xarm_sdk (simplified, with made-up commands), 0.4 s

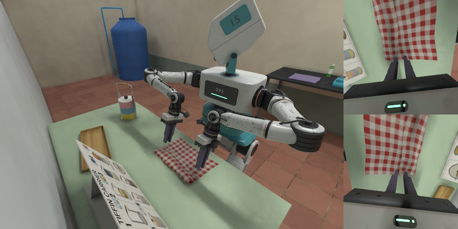R 417 -138 55, 31 -2 -95, 95 -7 31, 20. L 430 116 55, 31 -2 -95, -95 6 -31, 20. Base. Camera 890 439 666, -57 -64 -51, -74 67 -2
right.set_servo_cartesian([416.6, -138.5, 54.6, 162.0, 0.0, 86.1])
right.set_gripper_position(133)
left.set_servo_cartesian([430.3, 116.0, 55.3, -162.2, 0.1, -93.6])
left.set_gripper_position(135)
base.move(0.0, 0.0, 0.0)

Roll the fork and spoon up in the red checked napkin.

right.set_servo_cartesian([373.1, -134.0, 59.4, 171.3, -0.1, 86.1])
right.set_gripper_position(293)
left.set_servo_cartesian([386.9, 118.7, 59.2, -171.3, 0.2, -93.7])
left.set_gripper_position(294)
base.move(-0.1, 0.0, 0.0)
